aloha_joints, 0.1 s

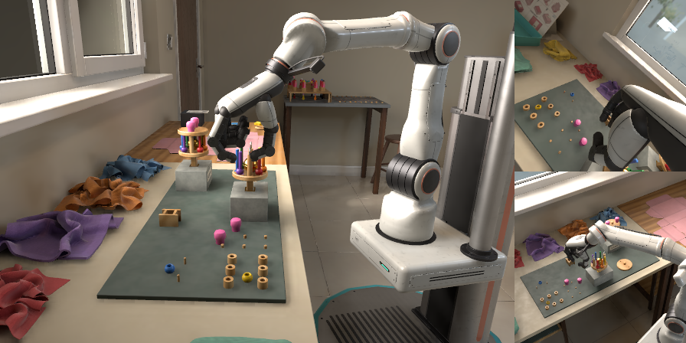R joints -16 -8 103 -25 57 4, 583 142 176, 1 3 -100, 100 3 1, 14, tips 24 42 155, 25 92 157, 9 62 105, -14 57 94, -30 55 85. Torso joints 244. Base. Camera 745 937 410, -23 -93 -30, -97 23 1
[-0.276, -0.139, 1.792, -0.436, 0.991, 0.063, 0.10, 0.024, 0.042, 0.155, 0.025, 0.092, 0.157, 0.009, 0.062, 0.105, -0.014, 0.057, 0.094, -0.030, 0.055, 0.085, 0.244, 0.000, 0.000, 0.000]

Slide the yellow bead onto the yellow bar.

[-0.279, -0.099, 1.785, -0.289, 0.939, -0.127, 0.10, 0.024, 0.042, 0.155, 0.025, 0.092, 0.157, 0.008, 0.062, 0.105, -0.014, 0.057, 0.094, -0.030, 0.055, 0.085, 0.244, 0.000, 0.000, 0.000]
